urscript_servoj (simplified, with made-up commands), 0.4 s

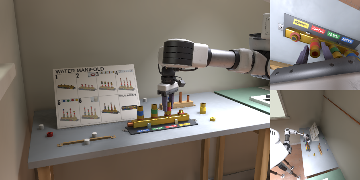R joints -65 99 98 123 86 78 -59, 645 32 907, 0 0 -100, -4 100 0, 40. Torso joints 666. Base. Camera -32 1021 1292, 65 -72 -24, -75 -66 -2
servoj([-1.1361, 1.7360, 1.7060, 2.1426, 1.5025, 1.3667, -1.0255])
rq_move(162)
set_torso([0.666])
set_base([0.000, 0.000, 0.0000])

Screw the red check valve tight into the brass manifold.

servoj([-1.1338, 1.7521, 1.7147, 2.1438, 1.4948, 1.3507, -1.9321])
